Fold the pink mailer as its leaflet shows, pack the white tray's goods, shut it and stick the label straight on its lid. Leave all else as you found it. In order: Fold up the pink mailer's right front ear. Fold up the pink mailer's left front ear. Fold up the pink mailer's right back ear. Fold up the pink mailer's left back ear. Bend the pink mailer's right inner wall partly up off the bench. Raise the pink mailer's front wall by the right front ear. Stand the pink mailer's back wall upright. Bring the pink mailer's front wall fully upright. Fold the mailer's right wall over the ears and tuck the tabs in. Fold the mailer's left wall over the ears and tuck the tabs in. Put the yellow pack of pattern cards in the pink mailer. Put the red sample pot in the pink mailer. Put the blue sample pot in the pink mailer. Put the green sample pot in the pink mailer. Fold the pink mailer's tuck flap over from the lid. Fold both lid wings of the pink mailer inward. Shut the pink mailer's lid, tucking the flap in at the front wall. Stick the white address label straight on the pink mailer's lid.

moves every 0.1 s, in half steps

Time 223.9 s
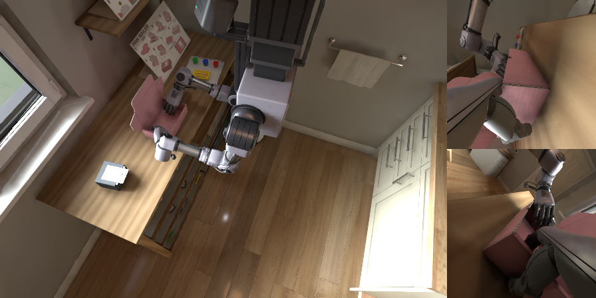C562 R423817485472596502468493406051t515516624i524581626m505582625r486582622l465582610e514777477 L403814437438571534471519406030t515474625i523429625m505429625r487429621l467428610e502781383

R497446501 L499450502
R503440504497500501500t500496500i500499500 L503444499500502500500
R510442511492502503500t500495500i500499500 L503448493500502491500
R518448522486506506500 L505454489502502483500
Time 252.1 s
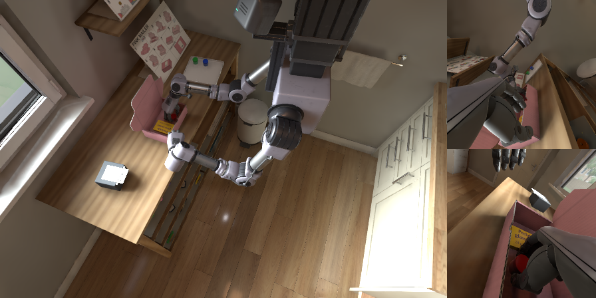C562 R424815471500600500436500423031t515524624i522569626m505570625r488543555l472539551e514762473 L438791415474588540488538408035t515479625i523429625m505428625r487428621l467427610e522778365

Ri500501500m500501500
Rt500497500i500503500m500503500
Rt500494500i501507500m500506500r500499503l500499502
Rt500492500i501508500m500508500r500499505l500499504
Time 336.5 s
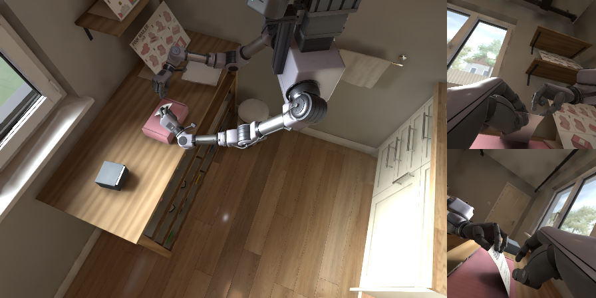C562 R412783483483580442455441432004t515532625i522560625m505544574r489540566l473537559e509762525 L420787464470524592568573503000t515459624i521449625m505442624r488457555l472460550e523765408

L500506500505496498500
hold
hold
hold
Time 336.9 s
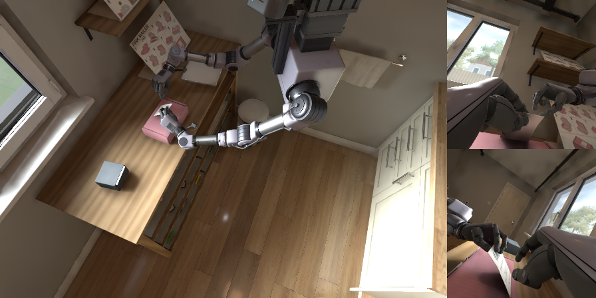C562 R412783483483580442455441432004t515532625i522560625m505544574r489540566l473537559e509762525 L420787464469523592569573505000t515459624i521449625m505442624r488457555l472460550e523765408

R496506494 L504504500500498500500
R492514485 L507508499
R485526466 L512514499501498498500
R479538452 L512518497501496498500
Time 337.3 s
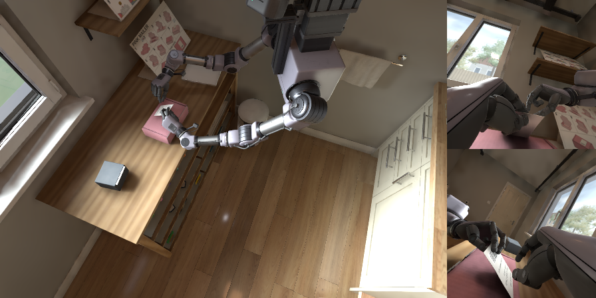C562 R410787478483580442455441433004t515532625i522560625m505544574r489540566l473537559e508762521 L422790464468523592569572506000t515459624i521449625m505442624r488457555l472460550e525766409

R480542455 L512522497
R482540463 L512524497
R488534474 L509522495
R493530483 L506520496
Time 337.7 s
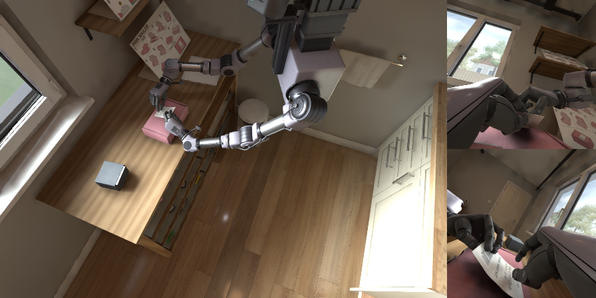C562 R407794471483580442455441433004t515532625i522560625m505544574r489540566l473537559e503759514 L424794463467523591569572507000t515459624i521449625m505442624r488457555l472460550e526767408

R497526492 L503512499
R497520496 L502506501
R500516500
R503514499
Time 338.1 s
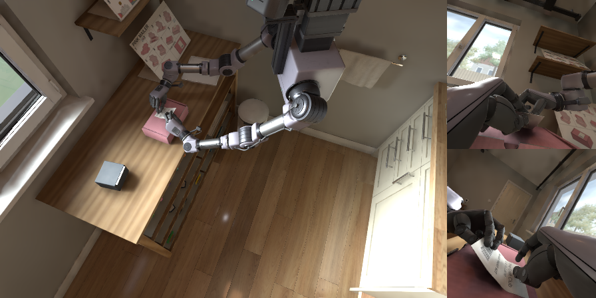C562 R406798470483580442455441433000t516537623i522560625m505544574r489540566l473537559e501758513 L424796463467523592569572507000t515459624i521449625m505442624r488457555l472460550e525766407

R503510499t498495501 L500500500
Rt498492502
Rt497491502
Rt497489502
Rt497488502 Lt501495499i500505498
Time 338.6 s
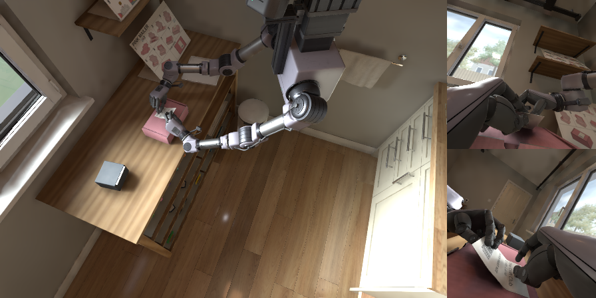C562 R406799470483580442455441433000t517538623i522560625m505544574r489540566l473537559e501758513 L424796463467523592569572507000t515459624i521449625m505442624r488457555l472460550e525766407

R501508498t496487503 Lt500498499i500502499
R500508500t496487503 Lt500501500i500499500m500499500
Rt496486503
Rt495486503 Lt500501500i500499500m500498500
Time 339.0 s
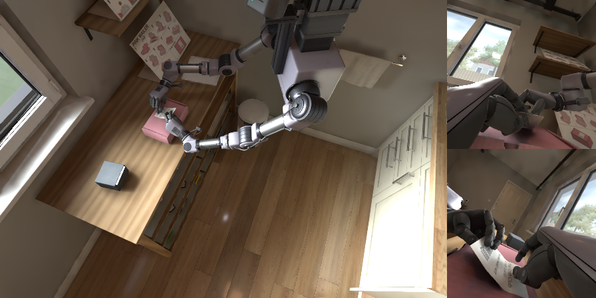C562 R406799470483579442455441433000t517536623i522560625m505544574r489540566l473537559e501757513 L424796463467523592569572507000t515460624i521448625m505441624r488457555l472460550e525766407

Rt495485503 Lt500502500i500499500
Rt494484503 Lt500504500i500497500m500497500
Rt494484503 Lt501508500i501492500m500494500r500501503l500501503
Rt494483503 Lt501509501i501491500m500495501r500501505l500501504
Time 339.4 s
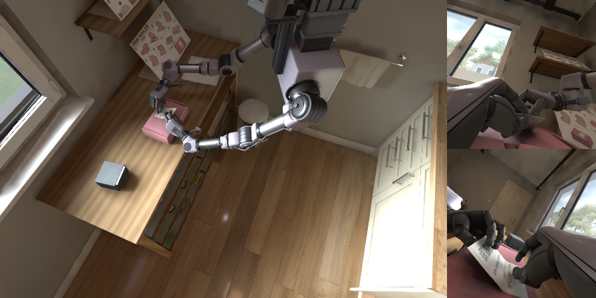C562 R406798470483579442455441433001t517535624i522560625m505544574r489540566l473537559e501757513 L424796463467523591569572507007t514463624i521445625m505438624r488457556l472460551e525766407

R502512501502500501500 Lt501509501m500498501r500501505l500501504
Rt493483502 Lt502507501r500501505l500501505
Rt493482502 Lt503506500m500502500r500501505l500501504
Rt492482502 L504500500m500502500r500501505l500501504
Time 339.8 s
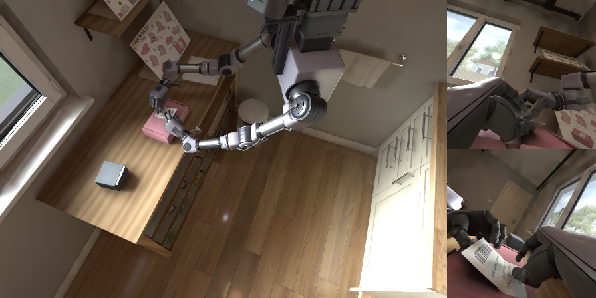C562 R405798470483580442456441432002t517535624i522560625m505544574r489540566l473537559e501757513 L424796463467523591569572507019t513470624i522438625m505436625r489459563l473462557e525766407

Rt492482502 L512500497t504503501m500502500r500501503
Rt491481502 L521500493
L535498483t505500501
L541492471
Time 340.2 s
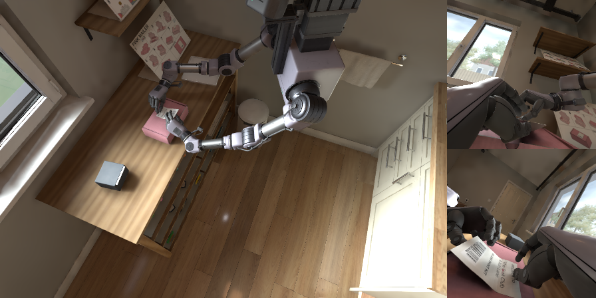C562 R405798470482579442456441432003t514534624i522560625m505544574r489540566l473537559e501757513 L427795461467523591569572507020t514472625i522438625m505438625r489460566l473462559e531770408

Rt494480502 L535478450t503499500
R509514500t496480502 L524464432t502499500
R518514495t497480502 L510452423t500498500
R531516491t498480502 L501450423t499498500
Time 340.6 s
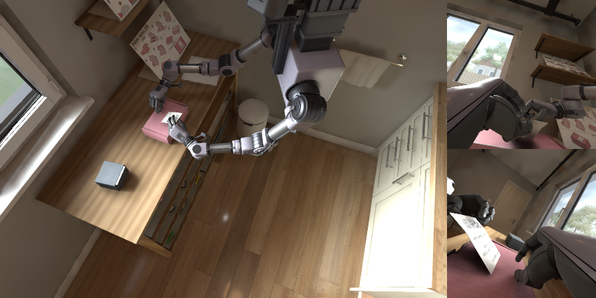C562 R406798469482580442456441432003t510533624i522560625m505544574r489540566l473537559e502758513 L432788448467523591569572507018t518471625i522438625m505438625r489460566l473462559e542776404

R548516483t501480502 L496452425t499498500
R560518478t503480502 L494458430502500501500t499498499
R565520476t504481502 L497474456t499498499
R566520474t505482502 L500486478t498499499
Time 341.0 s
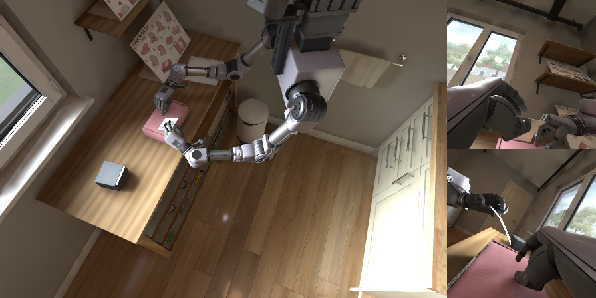C562 R414798466481580443456441432006t510531624i522560625m505544574r489540566l473537559e513767512 L430779434467523592569572507016t517469624i522438625m505438625r489460566l473462559e542776395

R560520473t505483502
R548518470t505483503 L503500499500500500500t499500500
R521516466
R495516469t504483503
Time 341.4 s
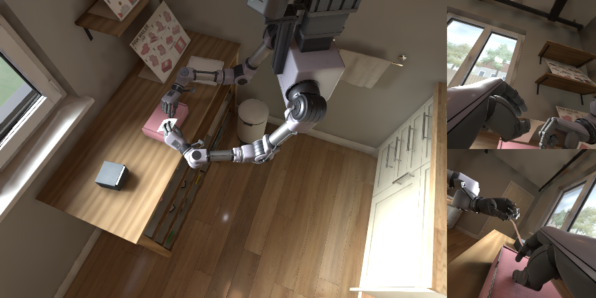C562 R423798460482580443456441432006t515530624i522560625m505544574r489540566l473537559e520772508 L430778433467522592569572507015t515468624i522438625m505438625r489460566l473462559e542776394

R472516484t503484502 Lt500500501
R458518504t500486502
R450516516t497487502
R445514522t491486502
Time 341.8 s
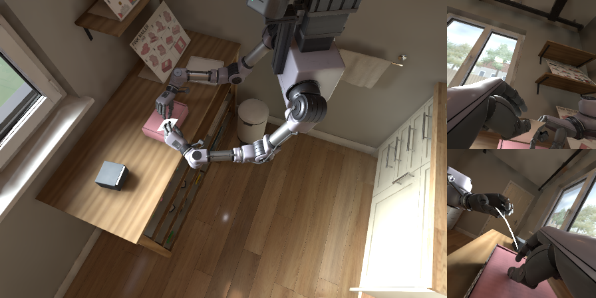C562 R415798459483580442456441432005t525531625i522560625m505544574r489540566l473537559e511766507 L431778433467522592569572507016t515468625i522438625m505438625r489460566l473462559e542776394

R445512527t489485502 L500500500
R449510529t487485502 Lt500501500
R454512531t487485502
R467512537
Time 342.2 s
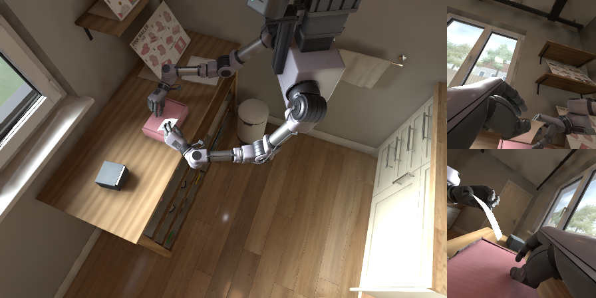C562 R403798464483579441456441433003t520534624i522560625m505544574r489540566l473537559e497754509 L431778433467522592569572507016t515469625i522438625m505438625r489460566l473462559e542776394

R491512547t488484502
R513512551t489483502 Lt500500499
R531512546
R540512532t494481502
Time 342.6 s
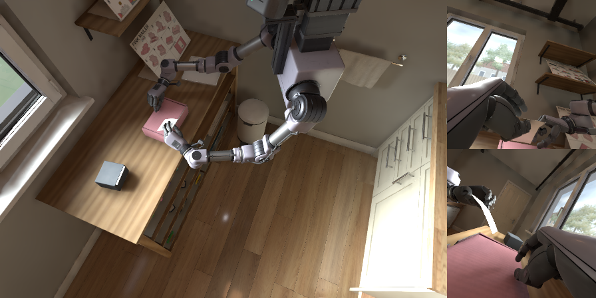C562 R403798473482579442456441433002t511535624i522560625m505544574r489540566l473537559e498754515 L430778433467522592569572507016t515469624i522438625m505438625r489460566l473462559e542776394

R549514508t497481502
R559514488t499481502
R563516479t501481502
R565518476t503482502
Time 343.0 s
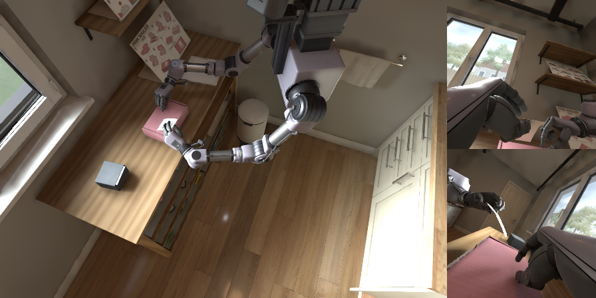C562 R413798473481580443456441432004t508533624i522560625m505544574r489540566l473537559e511765517 L430778433467522592569572507016t515469624i522438625m505438625r489460566l473462559e542776394

R563518475t504482502
R563516475t505483503 Lt500499501
R557508479t506483503
R544498483t506484503
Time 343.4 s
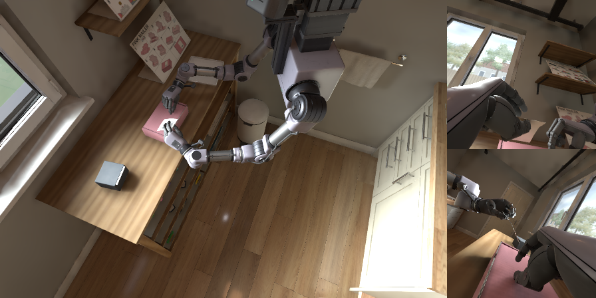C562 R424798468482580443456441432007t513529624i522560625m505544574r489540566l473537559e522773515 L430778433467522592569572507016t515469625i522438625m505438625r489460566l473462559e542776394

R528488489t505487502 Lt501500500
R512482494t503491501
R503486499t501497500
Rt499509499
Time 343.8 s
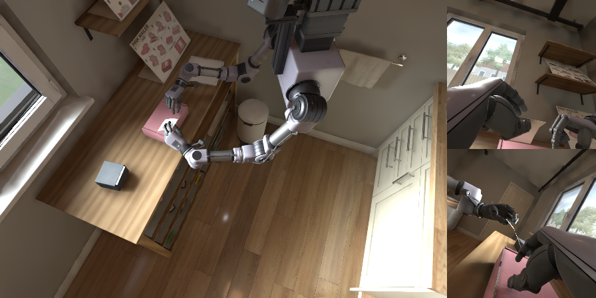C562 R428795466483580442456441432019t517518626i522560625m505544574r489540566l473537559e525774515 L431778433467522592569572507016t516469625i522438625m505438625r489460566l473462559e542776394

Rt498513498
Rt498512498
Rt499507499 Lt499500500
hold
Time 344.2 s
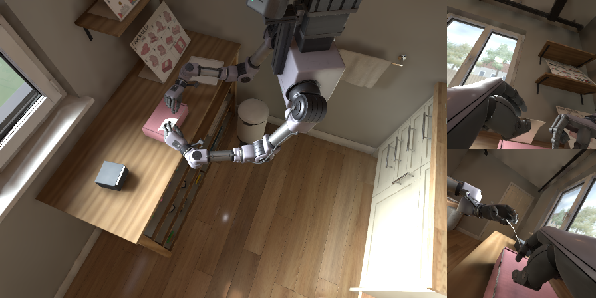C562 R428795467483580442456441432006t515531624i522560625m505544574r489540566l473537559e525774515 L431778433467522592569572507016t516469625i522438625m505438625r489460566l473462559e542776394

hold
R506492505t500497500i501504500 Lt500502499i500498500m500498500
R514482513t500493500i501507500 Lt500506499i500495500m500495500
R523468526t500490500i501510500 Lt500511499i501492500m500492500
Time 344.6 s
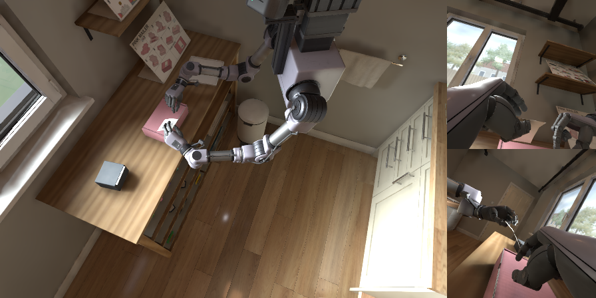C562 R429793468482580442456441432009t515529624i522564625m505544574r489540566l473537559e527774516 L431778433467522592569572507020t515471624i522436625m505436625r489460566l473462559e542776394

R533454538t500489500i501511500 Lt500514499i501490500m500490500
R540442546t500491500i501509500 Lt500515499i501490500m500490500
R544442548 Lt500512500
R540444546 Lt500508500
